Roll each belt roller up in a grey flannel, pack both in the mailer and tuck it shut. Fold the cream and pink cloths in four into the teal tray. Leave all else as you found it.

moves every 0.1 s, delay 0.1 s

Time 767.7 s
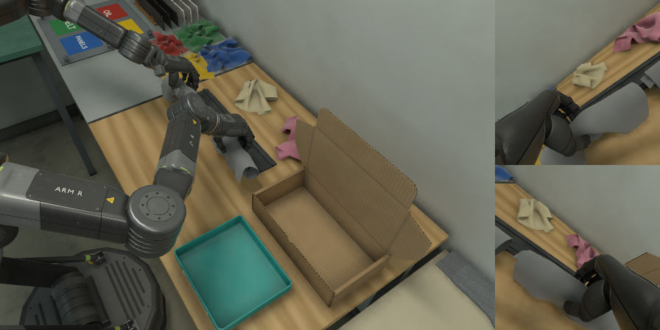C549 R490688431508600505584491554035t517518625i521569626m504567626r487566621l472562609e460636336 L452688490507600505417509445033t516480625i521431626m504432626r487435621l472438609e358618505

hold
hold
hold
hold
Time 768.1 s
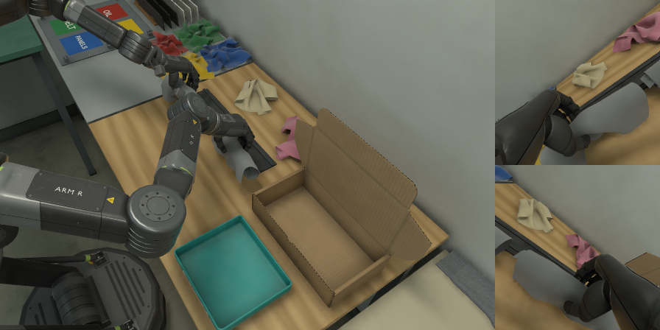C549 R490688431508600505584491554035t517518625i521569626m504567626r487566621l472562609e460636336 L452688490507600505417509445033t516480625i521431626m504432626r487435622l472438609e358618505

hold
hold
hold
hold
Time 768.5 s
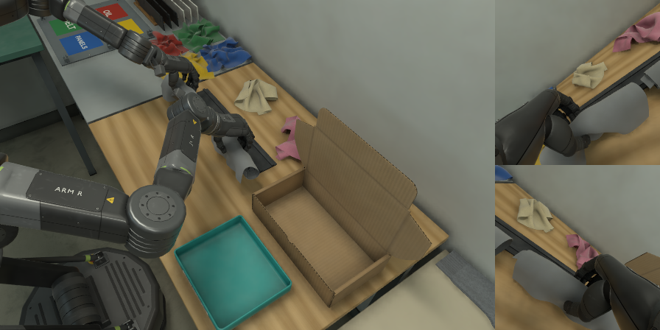C549 R490688431508600505584491554035t517518625i521569626m504567626r487566621l472562609e460636336 L452688490507600505417509445033t516480625i521431626m504432626r487435621l472438609e358618505

hold
hold
hold
hold
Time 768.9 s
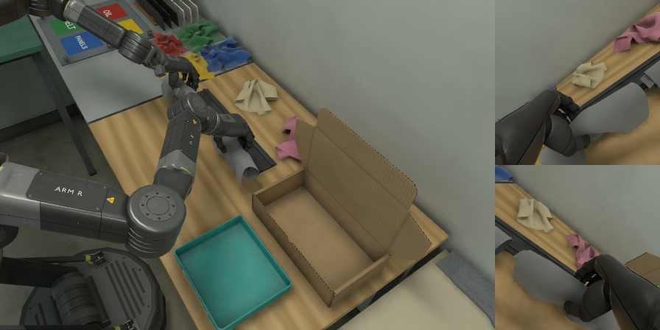C549 R490688431508600505584491554035t517518625i521569626m504567626r487566621l472562609e460636336 L452688490507600505417509445033t516480625i521431626m504432626r487435622l472438609e358618505

hold
hold
hold
hold
hold
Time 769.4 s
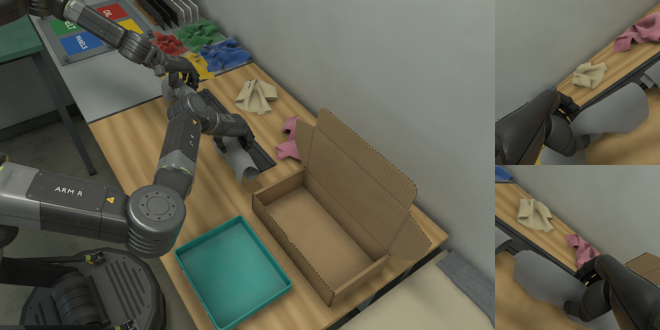C549 R490688431508600505584491554035t517518625i521569626m504567626r487566621l472562609e460636336 L452688490507600505417509445033t516480625i521431626m504432626r487435622l472438609e358618505

hold
hold
hold
hold
